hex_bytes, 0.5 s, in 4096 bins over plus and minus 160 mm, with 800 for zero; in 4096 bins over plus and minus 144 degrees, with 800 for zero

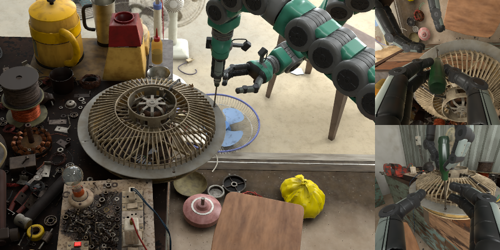R 166 1027 1309, -77 -1 -64, -64 -4 77, 41, tips 0 -29 145, 12 29 146, -12 28 147. L 114 978 1287, -3 100 6, -9 5 -99, 11, tips 0 16 144, 12 -14 145, -12 -10 146. Camera 1163, 2 67 74, 100 -3 0

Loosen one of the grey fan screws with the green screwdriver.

8008008008008008007A180077980080087980080087C8007FE7DF7A1800800800FFF80086E8498007B38328007A7833
